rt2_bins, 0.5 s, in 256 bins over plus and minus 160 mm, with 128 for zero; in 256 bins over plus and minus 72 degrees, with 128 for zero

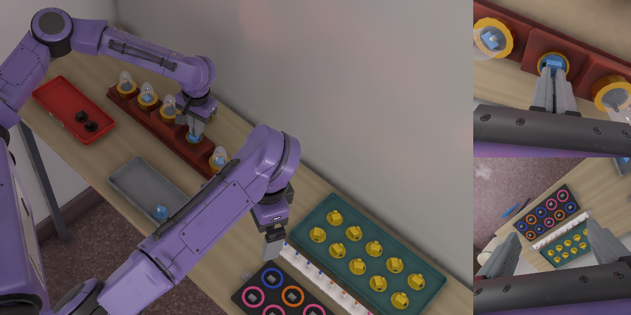R 520 -212 415, 0 0 -100, 0 100 0, 94. L 565 288 94, 0 1 -100, -61 79 0, 7. Base. Camera 260 -685 1323, 24 55 -80, 94 -35 5

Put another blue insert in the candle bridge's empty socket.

0 128 128 128 128 128 128 0 128 127 128 128 128 128 205 128 128 128
